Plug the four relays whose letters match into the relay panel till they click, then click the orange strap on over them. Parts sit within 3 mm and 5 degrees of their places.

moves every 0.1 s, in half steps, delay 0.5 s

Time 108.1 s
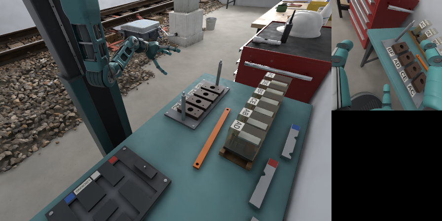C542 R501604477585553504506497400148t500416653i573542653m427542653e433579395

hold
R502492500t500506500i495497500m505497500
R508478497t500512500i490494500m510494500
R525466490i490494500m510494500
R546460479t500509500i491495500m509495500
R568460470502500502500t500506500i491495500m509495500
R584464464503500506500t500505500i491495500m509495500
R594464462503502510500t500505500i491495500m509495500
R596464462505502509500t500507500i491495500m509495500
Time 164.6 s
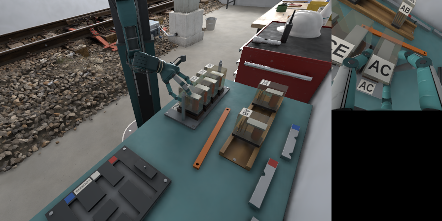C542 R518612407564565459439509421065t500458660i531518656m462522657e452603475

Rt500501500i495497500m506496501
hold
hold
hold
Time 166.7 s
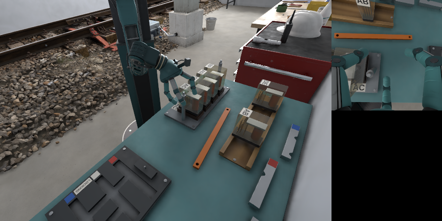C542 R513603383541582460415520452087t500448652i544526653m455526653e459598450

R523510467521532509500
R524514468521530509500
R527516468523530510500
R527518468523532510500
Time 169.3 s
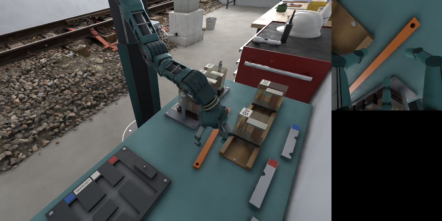C542 R536629355500600500407500537087t500448652i544526653m455526653e486570418

R498522499t500493502i509505503m491505503
Rt500495502
R500502500i512507503
hold
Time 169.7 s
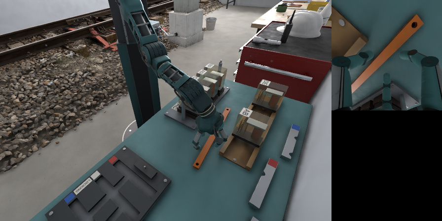C542 R533638355500600500407500537058t500462652i532518651m468519651e485571418

Rt500499500i502501501
hold
hold
hold
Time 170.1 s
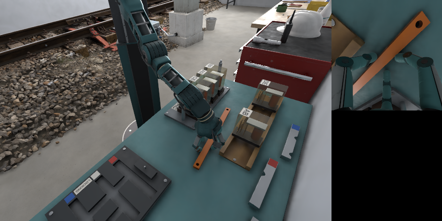C542 R533643355500600500407500537050t500465652i528516651m472516651e485570417

R503502500
hold
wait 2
Rt500510500i510506500m508495500
Rt500520502i518511500
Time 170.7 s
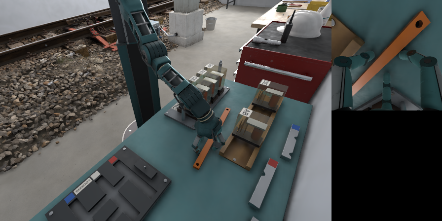C542 R533643355500600500407500537060t500461653i533519653m467519652e485570417

Rt500522500
Rt500524497
Rt500526492i505503499
Rt500527490i505503499
Rt500529487i506503499m503498500
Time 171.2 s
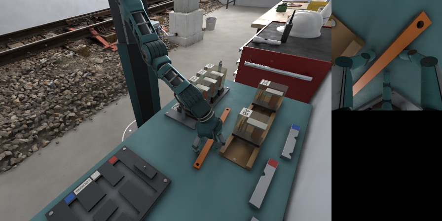C542 R533643355500600500407500537058t500466653i537521653m470518652e485569417

R497502500500500500500t500529486i506504499m505497500
Rm508496499
Rm510494498
Rm513493497
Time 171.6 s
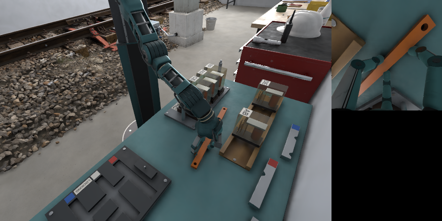C542 R533643355500600500407500537053t500485654i551529653m473516653e485569417

hold
R500502500
R500494500e500494503
R500478500e500478503
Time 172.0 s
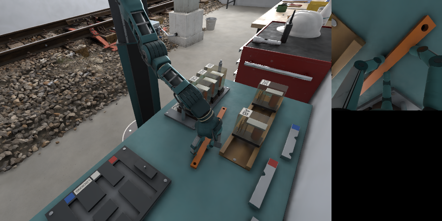C542 R533643355501600500407500537055t500486655i553531652m472516654e485570417

R500458500e500464503
R500444500e499458502
R499444502e498458503
R500450500e500456500
R500456500e500456500
R501458498e500456500
